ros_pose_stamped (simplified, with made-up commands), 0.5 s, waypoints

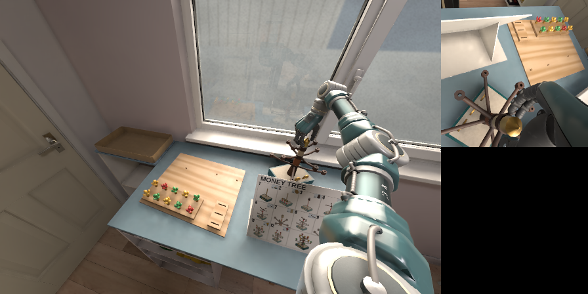R 396 -672 1191, -9 -33 -94, 21 92 -34, 36, tips 16 21 124, 24 73 125, 6 73 125, -10 40 66, -21 39 60. Base. Head -30 40. Camera 126 -51 1616, 66 -38 -64, -50 -87 0
pose: {position: {x: 0.3962, y: -0.6720, z: 1.1914}, orientation: {x: -0.110, y: -0.979, z: 0.170, w: 0.028}}
gripper: {position: 0.0364}
thumb: {thumb_x: 0.0155, thumb_y: 0.0212, thumb_z: 0.1244}
index: {index_x: 0.0240, index_y: 0.0725, index_z: 0.1250}
middle: {middle_x: 0.0063, middle_y: 0.0727, middle_z: 0.1252}
ring: {ring_x: -0.0100, ring_y: 0.0403, ring_z: 0.0662}
little: {little_x: -0.0215, little_y: 0.0386, little_z: 0.0598}
base: {forward: 0.0000, left: 0.0000, turn_left: 0.000}
head: {pan: -0.524, tilt: 0.697}

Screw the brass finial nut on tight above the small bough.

pose: {position: {x: 0.3972, y: -0.6721, z: 1.1905}, orientation: {x: -0.172, y: -0.969, z: 0.171, w: 0.038}}
gripper: {position: 0.0243}
thumb: {thumb_x: 0.0149, thumb_y: 0.0279, thumb_z: 0.1244}
index: {index_x: 0.0240, index_y: 0.0665, index_z: 0.1250}
middle: {middle_x: 0.0063, middle_y: 0.0683, middle_z: 0.1254}
ring: {ring_x: -0.0102, ring_y: 0.0404, ring_z: 0.0657}
little: {little_x: -0.0212, little_y: 0.0386, little_z: 0.0599}
base: {forward: -0.0002, left: -0.0006, turn_left: 0.000}
